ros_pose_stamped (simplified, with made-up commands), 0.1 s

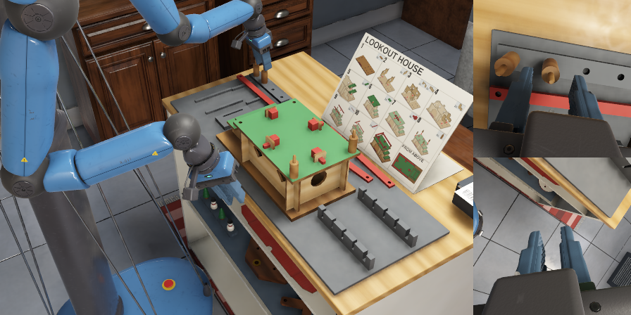R 363 -159 209, 42 9 -90, 90 -19 40, 20. L 434 596 103, 18 11 -98, 51 -86 0, 41. Base. Camera 430 -1030 1063, -5 76 -65, 100 3 -5
right_pose: {position: {x: 0.3627, y: -0.1593, z: 0.2087}, orientation: {x: 0.746, y: 0.628, z: 0.195, w: 0.104}}
right_gripper: {position: 0.0197}
left_pose: {position: {x: 0.4342, y: 0.5955, z: 0.1032}, orientation: {x: -0.959, y: -0.264, z: -0.099, w: 0.028}}
left_gripper: {position: 0.0405}
base: {forward: 0.0000, left: 0.0000, turn_left: 0.000}

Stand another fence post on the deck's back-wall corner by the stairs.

right_pose: {position: {x: 0.3628, y: -0.1592, z: 0.2087}, orientation: {x: 0.746, y: 0.628, z: 0.194, w: 0.104}}
left_pose: {position: {x: 0.4343, y: 0.5956, z: 0.0719}, orientation: {x: -0.959, y: -0.264, z: -0.100, w: 0.029}}
base: {forward: -0.0002, left: 0.0000, turn_left: 0.000}
